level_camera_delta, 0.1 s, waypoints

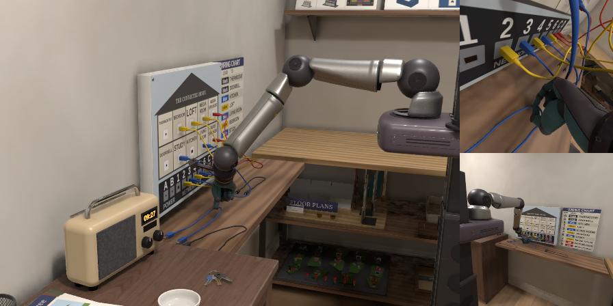R -40 598 1666, -12 99 0, 7 1 100, 0, tips 18 38 107, 20 51 108, 7 45 66, -10 42 58, -22 41 53. Base. Camera 624, 0 24 97, 100 -1 0

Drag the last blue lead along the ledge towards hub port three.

R505512512500499496501t501505497i501496498m500500500r500500500l501501499 B500501500
